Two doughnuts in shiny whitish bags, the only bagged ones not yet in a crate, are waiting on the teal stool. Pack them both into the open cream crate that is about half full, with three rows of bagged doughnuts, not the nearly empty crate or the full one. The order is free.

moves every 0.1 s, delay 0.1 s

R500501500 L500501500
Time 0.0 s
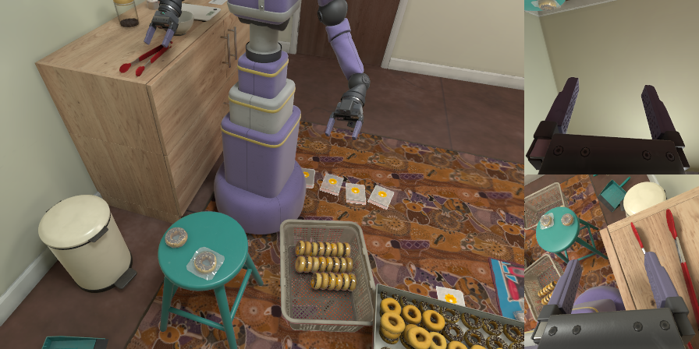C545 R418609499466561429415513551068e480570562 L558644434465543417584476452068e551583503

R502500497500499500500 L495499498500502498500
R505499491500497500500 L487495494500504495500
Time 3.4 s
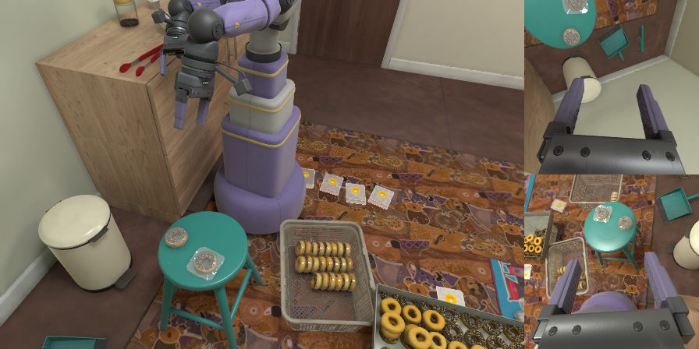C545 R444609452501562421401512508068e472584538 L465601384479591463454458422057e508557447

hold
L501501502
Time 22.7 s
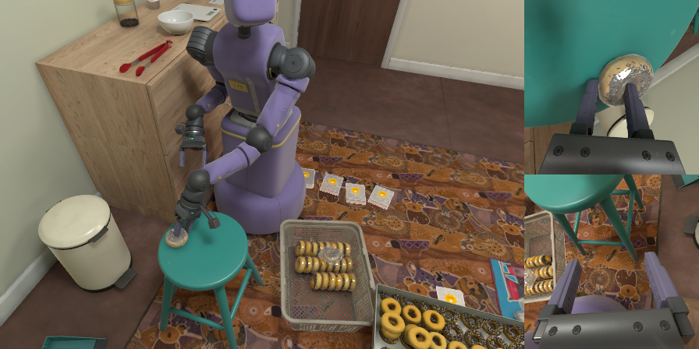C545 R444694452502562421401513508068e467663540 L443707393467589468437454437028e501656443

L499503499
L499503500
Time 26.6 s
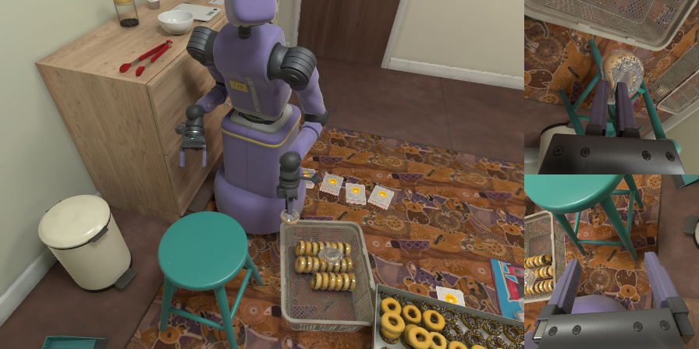C545 R444694452502562421401513508068e467664540 L529723427505595469524468408008e550667491

L533542510502485500500
L533542509502485500500
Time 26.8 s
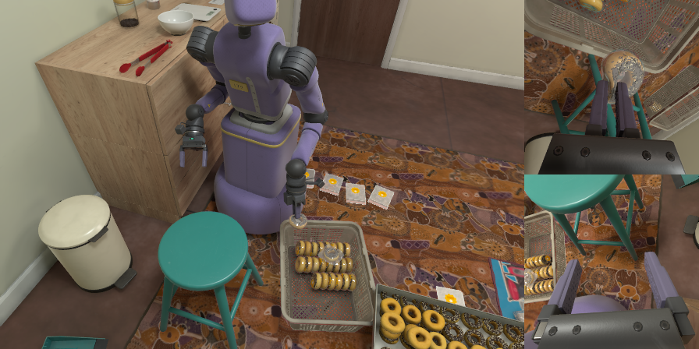C545 R444694452502562421401513508068e467663540 L536732430509595471534470411008e549667492

L532543508502486499500
L530543507501487499500
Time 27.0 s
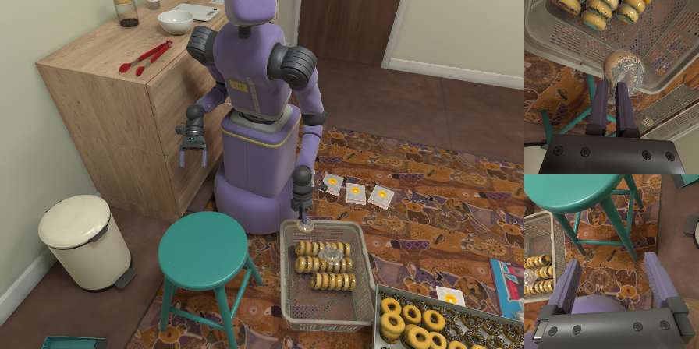C545 R444694452502562421401513508068e467663540 L544742432512596474544471415008e548668491

L527541505501489500500
L520535502501494500500
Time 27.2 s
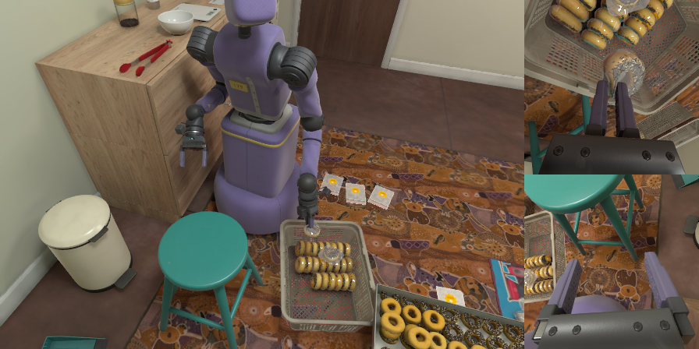C545 R444694452502562421401513508068e467663540 L551751434515596476552472420008e546669487

L514529500
L509523499
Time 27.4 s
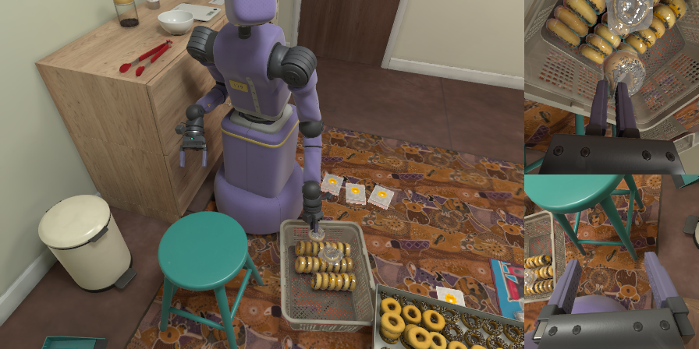C545 R444694452502562421401513508068e467663540 L555759434516596478557473422008e545671480

L506519498500500500507
L504511499
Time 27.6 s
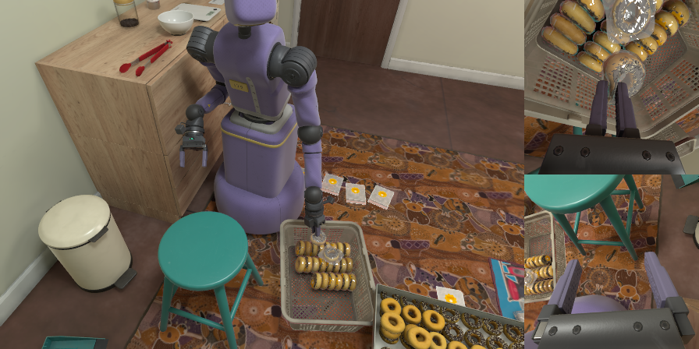C545 R444694452502562421401513508068e467663540 L557765434516596478557472422008e543671472

hold
hold
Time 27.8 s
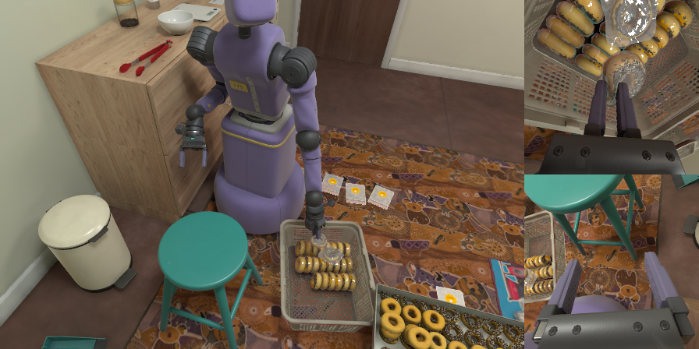C545 R444694452502562421401513508068e467663540 L558767434516596478557472422016e541671464

L500501501501500499497
hold
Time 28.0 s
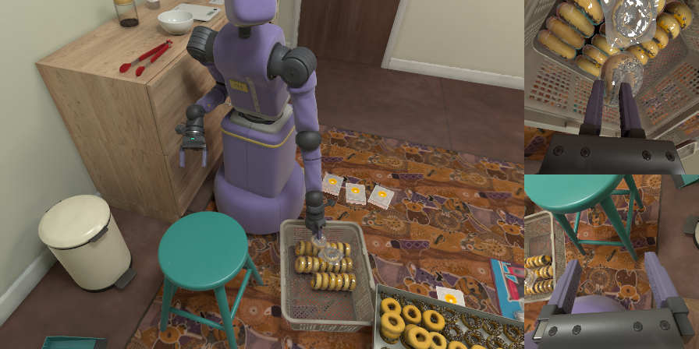C545 R444694452502562421401513508068e467663540 L558767434516596478557472422016e541670464

L501501500500500500508
hold
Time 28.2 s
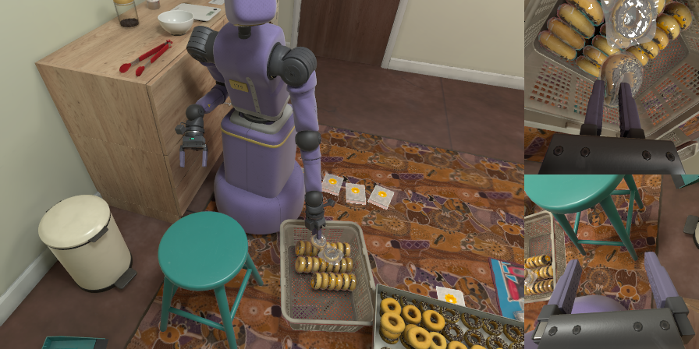C545 R444694452502562421401513508068e467663540 L558767434517596478556473422014e541671464

L500501500500500500507
hold
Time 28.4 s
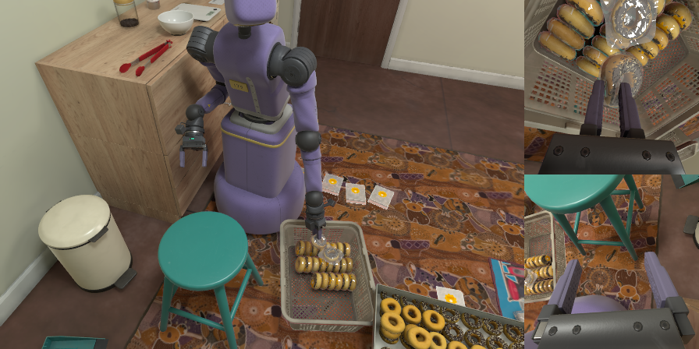C545 R444694452502562421401513508068e467663540 L559767434517596478556473422015e541670464

L500501500500500500507
hold
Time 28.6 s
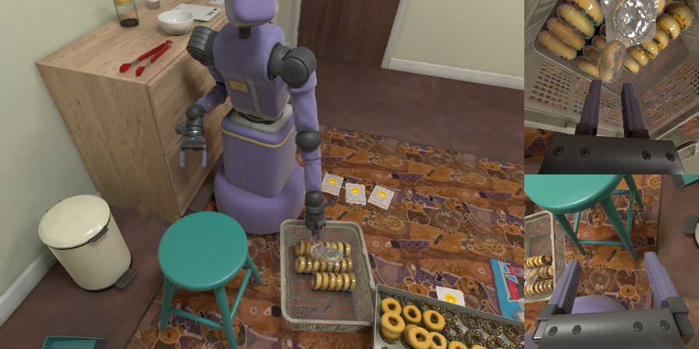C545 R444694452502562421401513508068e467663540 L558767434517596478556473422021e541670464

L500501500499500500512
hold
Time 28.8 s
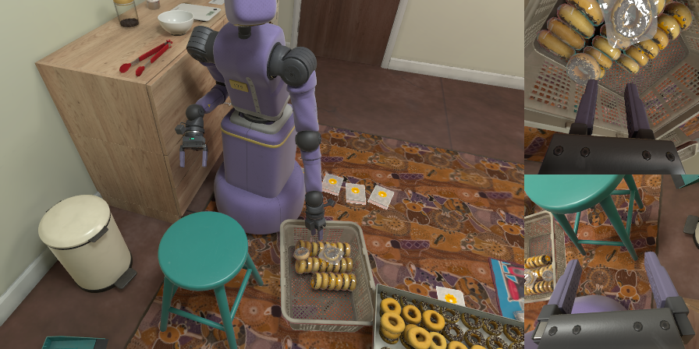C545 R444694452502562421401513508068e467663540 L558767434517596479556473422028e541670464

hold
hold
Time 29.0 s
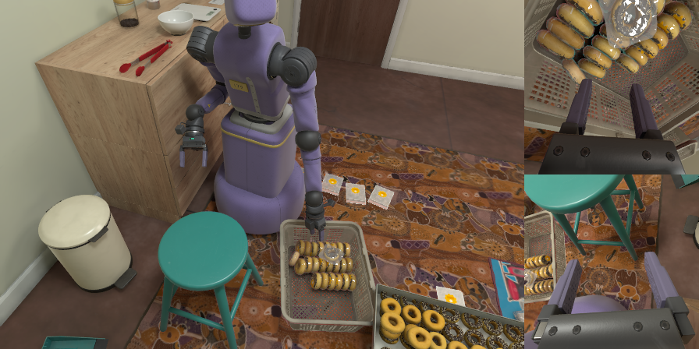C545 R444694452502562421401513508068e467663540 L558767434517596478556472422040e541671464

hold
hold
